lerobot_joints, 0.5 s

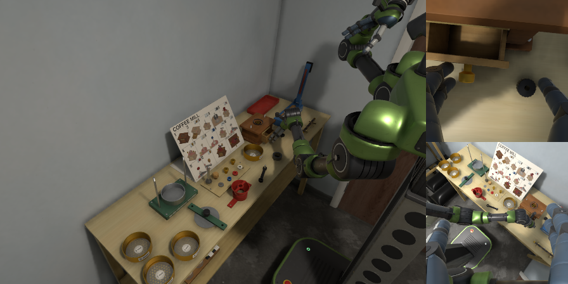R joints 46 92 128 -31 95 -34, 279 -209 1456, 52 44 -74, 70 -71 8, 126, tips 0 -75 146, 12 74 147, -12 74 147. L joints -50 37 64 12 -58 129, 558 -308 840, 39 1 -92, 0 -100 -1, 114, tips 0 66 145, 12 -65 146, -12 -65 147. Torso joints 549. Base. Camera 47 875 1765, 51 -59 -62, -76 -65 -1
{"right_j1.pos": 45.7, "right_j2.pos": 91.7, "right_j3.pos": 128.1, "right_j4.pos": -30.9, "right_j5.pos": 95.1, "right_j6.pos": -34.0, "right_grip.pos": 100, "right_thumb_x.pos": 0.0, "right_thumb_y.pos": -74.8, "right_thumb_z.pos": 145.6, "right_index_x.pos": 11.5, "right_index_y.pos": 73.6, "right_index_z.pos": 146.7, "right_middle_x.pos": -11.5, "right_middle_y.pos": 73.6, "right_middle_z.pos": 146.7, "left_j1.pos": -49.7, "left_j2.pos": 37.2, "left_j3.pos": 64.5, "left_j4.pos": 12.2, "left_j5.pos": -58.4, "left_j6.pos": 128.8, "left_grip.pos": 91, "left_thumb_x.pos": 0.0, "left_thumb_y.pos": 66.3, "left_thumb_z.pos": 145.2, "left_index_x.pos": 11.5, "left_index_y.pos": -65.1, "left_index_z.pos": 146.5, "left_middle_x.pos": -11.5, "left_middle_y.pos": -64.8, "left_middle_z.pos": 146.6, "t1.pos": 548.9, "forward.pos": 0.0, "left.pos": 0.0, "turn_left.pos": 0.0}

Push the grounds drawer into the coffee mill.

{"right_j1.pos": 45.8, "right_j2.pos": 91.7, "right_j3.pos": 128.1, "right_j4.pos": -30.8, "right_j5.pos": 95.0, "right_j6.pos": -34.1, "right_grip.pos": 100, "right_thumb_x.pos": 0.0, "right_thumb_y.pos": -74.8, "right_thumb_z.pos": 145.6, "right_index_x.pos": 11.5, "right_index_y.pos": 73.6, "right_index_z.pos": 146.8, "right_middle_x.pos": -11.5, "right_middle_y.pos": 73.6, "right_middle_z.pos": 146.8, "left_j1.pos": -47.6, "left_j2.pos": 41.1, "left_j3.pos": 57.7, "left_j4.pos": 14.5, "left_j5.pos": -55.9, "left_j6.pos": 125.4, "left_grip.pos": 91, "left_thumb_x.pos": 0.0, "left_thumb_y.pos": 66.7, "left_thumb_z.pos": 145.0, "left_index_x.pos": 11.5, "left_index_y.pos": -65.1, "left_index_z.pos": 146.5, "left_middle_x.pos": -11.5, "left_middle_y.pos": -65.1, "left_middle_z.pos": 146.5, "t1.pos": 548.9, "forward.pos": -0.1, "left.pos": -0.1, "turn_left.pos": 0.0}
